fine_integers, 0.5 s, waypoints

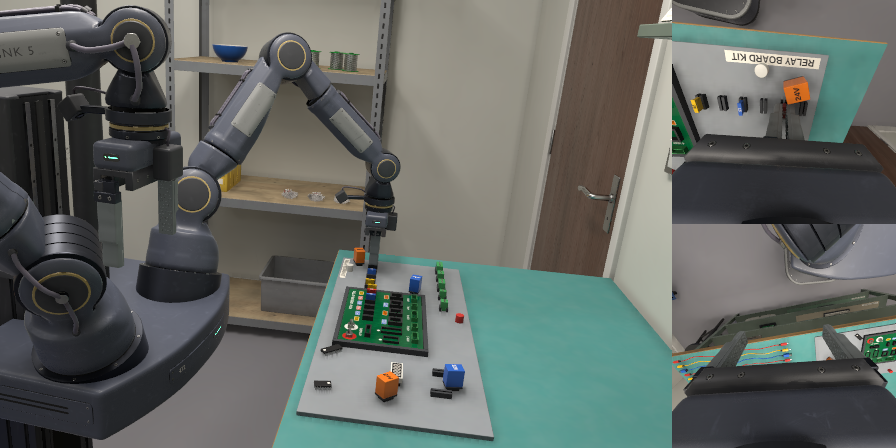R 219 -260 282, 0 0 -100, 0 100 0, 110. L 401 447 32, 0 0 -100, -10 100 0, 5. Base. Camera 571 -862 526, -19 93 -30, 97 22 7
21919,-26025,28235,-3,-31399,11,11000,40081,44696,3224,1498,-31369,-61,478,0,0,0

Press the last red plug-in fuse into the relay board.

21902,-26007,28239,-3,-31413,15,11000,40131,44526,5241,1494,-31381,-61,8,-8,4,0
